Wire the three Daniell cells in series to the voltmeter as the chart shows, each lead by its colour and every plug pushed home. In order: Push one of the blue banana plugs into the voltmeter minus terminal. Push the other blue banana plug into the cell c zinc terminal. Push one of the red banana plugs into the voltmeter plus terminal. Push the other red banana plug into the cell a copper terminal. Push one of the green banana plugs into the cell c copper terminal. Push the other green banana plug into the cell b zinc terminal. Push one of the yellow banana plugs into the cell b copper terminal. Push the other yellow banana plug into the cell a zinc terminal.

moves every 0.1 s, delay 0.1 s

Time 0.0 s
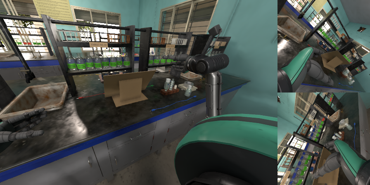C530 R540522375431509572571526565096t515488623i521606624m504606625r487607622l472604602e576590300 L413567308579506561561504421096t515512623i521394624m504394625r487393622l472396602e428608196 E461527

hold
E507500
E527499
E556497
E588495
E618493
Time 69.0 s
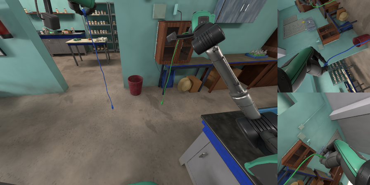C539 R559513380527547584510412546000t515536624i517557625m507545563r489543556l478542551e594568287 L446496367457534584411501454001t515465624i516442625m507455564r490458557l478458552e397535282 E492538

B544500500
B544499500
B544500500
B545499500
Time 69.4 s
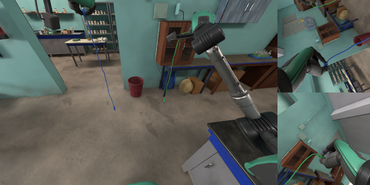C539 R559513380527547584510412546000t516536624i517557625m507545563r489543556l478542551e594568287 L446496367457534584411500454001t515465624i516442625m507455564r490458557l478458552e397535282 E492538

B545500500
B543500500
B541500500
B540499500
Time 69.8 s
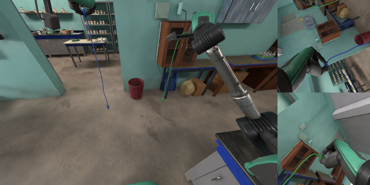C539 R559514380527547584510412546000t516536624i517557625m507545563r489543556l478542551e594568287 L446496367457534584411500454001t515465624i516442625m507455564r490458557l478458552e397535282 E492538

B538499500
B535500500
B532500500
B530500499
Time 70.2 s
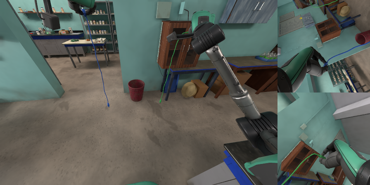C539 R559514380527547584510412546000t516536624i517557625m507545563r489543556l478542551e594568287 L446496367457534584411500454001t515465624i516442625m507455564r490458557l478458552e397535282 E492538

B526499500
B522500500
B517500500
B513500500
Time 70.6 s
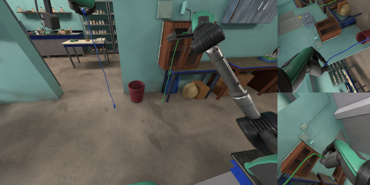C539 R559514380527547584510412546000t516536624i517557625m507545563r489543556l478542551e595568287 L446496367457534584411500454001t515465624i516442625m507455564r490458557l478458552e397535281 E492538

B509500500
hold
hold
Rt501515495i502485494 B501499500
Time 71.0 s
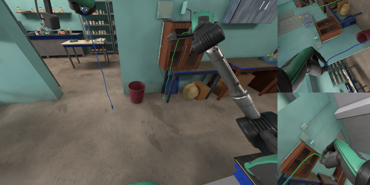C539 R559514380527547584510412546000t516536624i517557625m507545563r489543556l478542551e594568287 L446496367457534584411500454001t515465624i516442625m507455564r490458557l478458552e397535282 E492538

B503499500
B504500500
B504500500
B505500500
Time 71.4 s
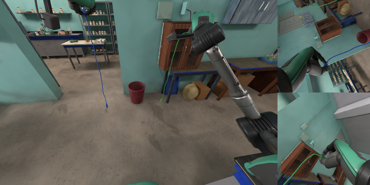C539 R559513380527547584510412546000t515536624i516557625m507545563r489543556l478542551e594568288 L446496367457534584411501454001t515465624i516442625m507455564r490458557l478458552e397535282 E492538

B506500500
B507500500
B508500500
B509500500
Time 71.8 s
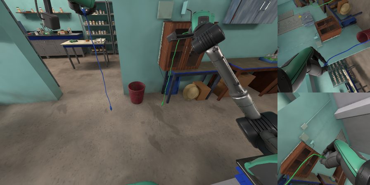C539 R559513380527547584510412546000t515536624i516557625m507545563r489543556l478542551e595568287 L446496367457534584411501454001t515465624i516442625m507455564r490458557l478458552e397535282 E492538

B510500500
B510500500
B511500500
B511500500
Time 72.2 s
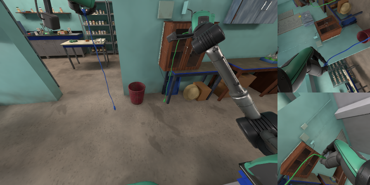C539 R559513380527547584510412546000t515536624i516557625m507545563r489543556l478542551e594568287 L446496367457534584411500454001t515465624i516442625m507455564r490458557l478458552e397535282 E492538

B512500500
B511500500
B512500500
B511500500
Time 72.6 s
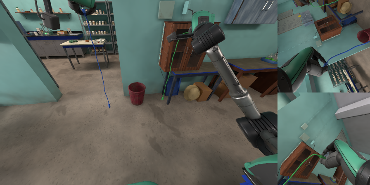C539 R559513380527547584510412546000t515536624i516557625m507545563r489543556l478542551e594568287 L446496367457534584411501454001t515465624i516442625m507455564r490458557l478458552e397535282 E492538

B511500500
B511500500
B511500500
B510500500
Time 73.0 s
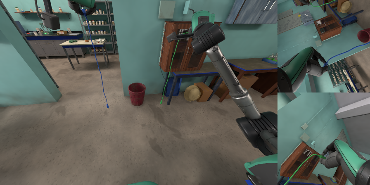C539 R559513380527547584510412546000t515536624i516557625m507545563r489543556l478542551e594568287 L446496367457534584411501454001t515465624i516442625m507455564r490458557l478458552e397535282 E492538

B509499500
B509500500
B508500500
B507500500
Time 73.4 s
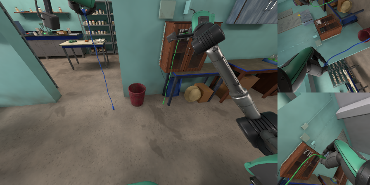C539 R559513380527547584510412546000t515536624i516557625m507545563r489543556l478542551e594568287 L446496367457534584411500454001t515465624i516442625m507455564r490458557l478458552e397535282 E492538

B506499500
B506500500
B505500500
hold
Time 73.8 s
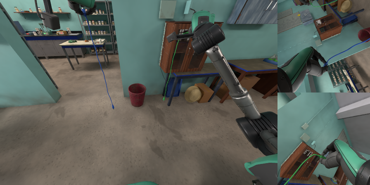C539 R559513380527547584510412546000t515536624i516557625m507545563r489543556l478542551e594568287 L446496367457534584411501454001t515465624i516442625m507455564r490458557l478458552e397535282 E492538

B502500500
hold
hold
B501500500
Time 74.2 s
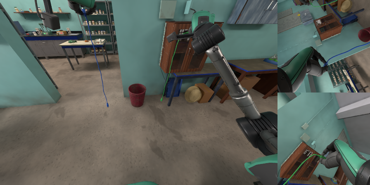C539 R559513380527547584510412546000t515536624i516557625m507545563r489543556l478542551e594568287 L446496367457534584411501454001t515465624i516442625m507455564r490458557l478458552e397535282 E492538

hold
B503500500
B504500500
B505500500
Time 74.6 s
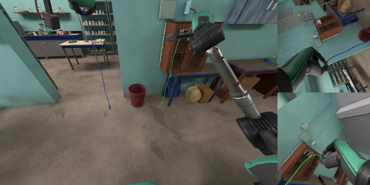C539 R559513380527547584510412546000t515536624i516557625m507545563r489543556l478542551e594568287 L446496367457534584411500454001t515465624i516442625m507455564r490458557l478458552e397535282 E492538

B505500500
B505500500
B505500500
Rt503515494 B505500500
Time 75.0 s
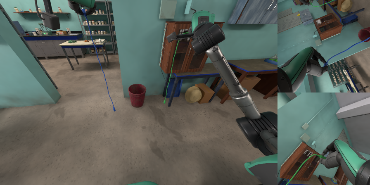C539 R559513380527547584510412546000t515536624i516557625m507545563r489543556l478542551e594568287 L446496367457534584411500454001t515465624i516442625m507455564r490458557l478458552e397535282 E492538

B505500500
B505500500
hold
B503500500
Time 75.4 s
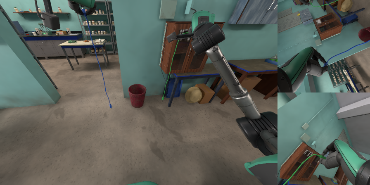C539 R559513380527547584510412546000t515536624i516557625m507545563r489543556l478542551e594568287 L446496367457534584411500454001t515465624i516442625m507455564r490458557l478458552e397535282 E492538

hold
hold
B502500498
B505500495
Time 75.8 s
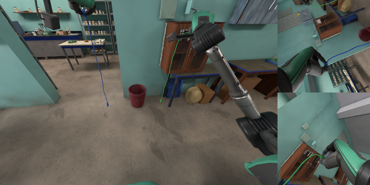C539 R559513380527547584510412546000t515536624i516557625m507545563r489543556l478542551e594568287 L446496367457534584411500454001t515465624i516442625m507455564r490458557l478458552e397535282 E492538

B509500492
B512500489
B516500485
B519500482
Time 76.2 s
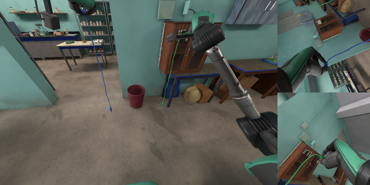C539 R559513380527547584510412546000t515536624i516557625m507545563r489543556l478542551e594568288 L446496367457534584411501454001t515465624i516442625m507455564r490458557l478458552e397535283 E492538

B522500479
B525500476
B528500472
B531500470
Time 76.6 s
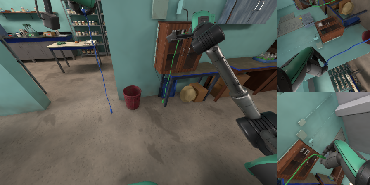C539 R559513380527547584510412546000t515536624i516557625m507545563r489543556l478542551e594568288 L446496367457534584411501454001t515465624i516442625m507455564r490458557l478458552e397535282 E492538

B533499468
B536499465
B538499463
B540500461
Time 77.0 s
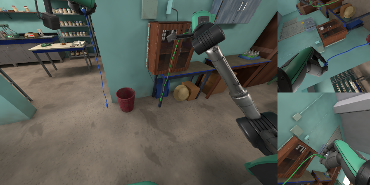C539 R559513380527547584510412546000t515536624i516557625m507545563r489543556l478542551e595568287 L446496367457534584411501454001t515465624i516442625m507455564r490458557l478458552e397535282 E492538

B541499460
B543499459
B544499458
B545499457
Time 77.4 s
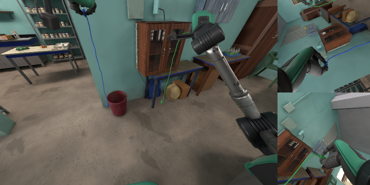C539 R559513380527547584510412546000t515536624i516557625m507545563r489543556l478542551e595568287 L446496367457534584411501454001t515465624i516442625m507455564r490458557l478458552e397535282 E492538

B545499456
B546499456
Rt503515495 B546499456
B545499457
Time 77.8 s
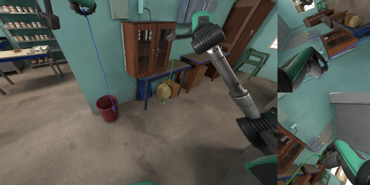C539 R559513380527547584510412546000t515536624i516557625m507545563r489543556l478542551e594568287 L446496367457534584411500454001t515465624i516442625m507455564r490458557l478458552e397535282 E492538

B544499457
B544499458
B543499459
B541499460
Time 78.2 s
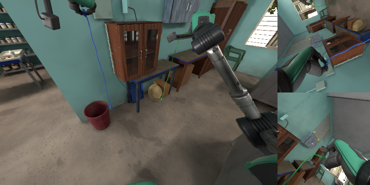C539 R559513380527547584510412546001t515536624i516557625m507545563r489543556l478542551e595568287 L446496367457534584411501454001t515465624i516442625m507455564r490458557l478458552e397535282 E492538

B539499462
B537499464
B535500466
B533500468
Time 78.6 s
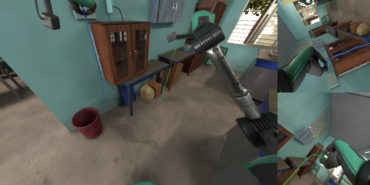C539 R559514380527547584510412546001t515535624i516557625m507545563r489543556l478542551e595568287 L446496367457534584411500454001t515465624i516442625m507455564r490458557l478458552e397535282 E492538

B530500471
B527500474
B524500477
B522500479
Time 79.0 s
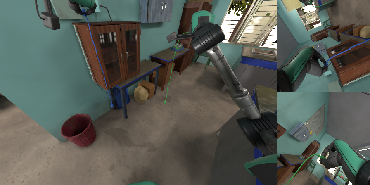C539 R559514380527547584510412546001t515535624i516557625m507545563r489543556l478542551e595568287 L446496367457534584411500454001t515465624i516442625m507455564r490458557l478458552e397535282 E492538

B518500482
B515500486
B511500490
B508500493
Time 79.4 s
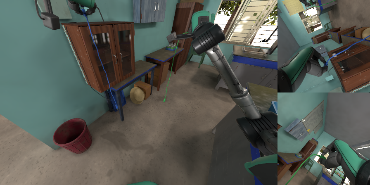C539 R559514380527547584510412546001t515535624i516557625m507545563r489543556l478542551e594568287 L446496367457534584411500454001t515465624i516442625m507455564r490458557l478458552e397535282 E492538

hold
B501500498
B501500499
B502500498
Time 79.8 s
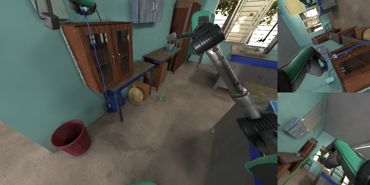C539 R559514380527547584510412546001t515535624i516557625m507545563r489543556l478542551e594568287 L446496367457534584411500454001t515465624i516442625m507455564r490458557l478458552e397535282 E492538

B503500497
B504500496
B506500495
B507500494
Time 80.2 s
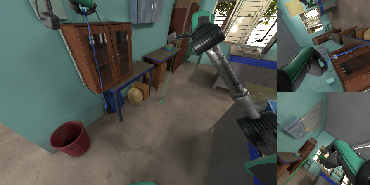C539 R559513380527547584510412546001t515535624i516557625m507545563r489543556l478542551e594568287 L446496367457534584411501454001t515465624i516442625m507455564r490458557l478458552e397535282 E492538

B507500493
B508500492
B509500491
B510500491
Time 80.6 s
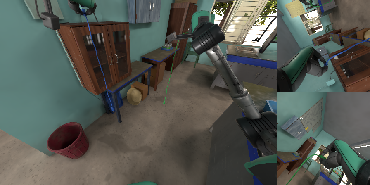C539 R559513380527547584510412546001t515535624i516557625m507545563r489543556l478542551e594568287 L446496367457534584411501454001t515465624i516442625m507455564r490458557l478458552e397535282 E492538

B510500491
B510500490
B511500489
B511500489
